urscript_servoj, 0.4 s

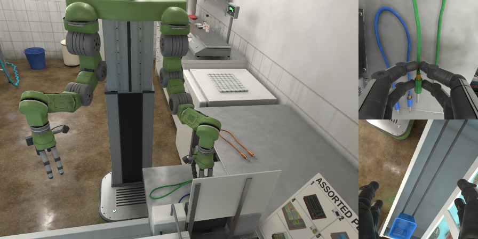R joints 20 -24 86 56 105 165 58, 443 -328 981, 0 0 -100, 90 44 0, 126, tips 18 -74 147, 18 74 147, -18 74 147, -18 -74 147. L joints 7 -1 59 52 125 141 127, 537 250 911, 0 0 -100, -99 -14 0, 0, tips 18 8 145, 18 -7 145, -18 -11 146, -18 12 146. Torso joints 736. Base. Camera 1242 -55 1694, -80 22 -55, 21 97 8
servoj([0.3480, -0.4113, 1.4951, 0.9777, 1.8285, 2.8807, 1.0207]) # right
rq_move(0) # right
set_thumb([0.018, -0.074, 0.147]) # right
set_index([0.018, 0.074, 0.147]) # right
set_middle([-0.018, 0.074, 0.147]) # right
set_ring([-0.018, -0.074, 0.147]) # right
servoj([0.1155, -0.0201, 1.0279, 0.9039, 2.1852, 2.4630, 2.2095]) # left
rq_move(255) # left
set_thumb([0.018, 0.008, 0.145]) # left
set_index([0.018, -0.007, 0.145]) # left
set_middle([-0.018, -0.011, 0.146]) # left
set_ring([-0.018, 0.012, 0.146]) # left
set_torso([0.736])
set_base([0.000, 0.000, 0.0000])

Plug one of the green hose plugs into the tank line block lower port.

servoj([0.3481, -0.4077, 1.4718, 0.9957, 1.8356, 2.8733, 1.0277]) # right
servoj([0.0309, -0.0141, 1.0484, 0.8493, 2.2211, 2.4094, 1.9628]) # left
rq_move(254) # left
set_thumb([0.018, -0.023, 0.123]) # left
set_index([0.018, 0.035, 0.110]) # left
set_middle([-0.018, 0.036, 0.108]) # left
set_ring([-0.018, -0.035, 0.108]) # left
set_torso([0.740])
